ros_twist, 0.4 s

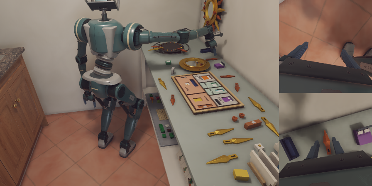R 522 -678 860, 22 -33 -92, -83 -55 0, 43. L 95 375 295, -1 1 -100, 0 -100 -1, 110. Base. Camera -1128 -887 1532, 73 40 -56, 46 -89 -4

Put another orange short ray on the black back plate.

right_twist: {linear: {x: -0.002, y: 0.000, z: -0.093}, angular: {x: 0.00, y: 0.00, z: 0.00}}
right_gripper: {position: 0.043}
left_twist: {linear: {x: 0.000, y: 0.000, z: 0.000}, angular: {x: 0.00, y: 0.00, z: 0.00}}
left_gripper: {position: 0.110}
cmd_vel: {linear: {x: 0.000, y: 0.000}, angular: {z: 0.000}}
